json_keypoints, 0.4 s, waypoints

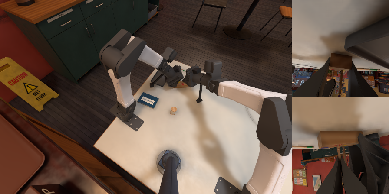R 423 156 857, 28 82 -50, -95 32 -2, 5. L 396 204 819, 47 -53 -71, 76 65 1, 40. Camera -104 42 1432, 43 33 -84, 60 -80 0
{"right": {"points": [389.3, 58.0, 917.0, 435.0, 152.2, 857.0, 411.6, 160.0, 856.6]}, "left": {"points": [340.3, 267.3, 903.8, 418.9, 223.0, 819.3, 373.6, 184.2, 818.6]}}

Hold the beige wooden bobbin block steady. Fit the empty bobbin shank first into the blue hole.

{"right": {"points": [389.3, 58.0, 917.0, 432.8, 152.9, 856.9, 413.8, 159.3, 856.6]}, "left": {"points": [340.4, 267.4, 903.8, 417.6, 221.8, 819.3, 375.2, 185.4, 818.6]}}
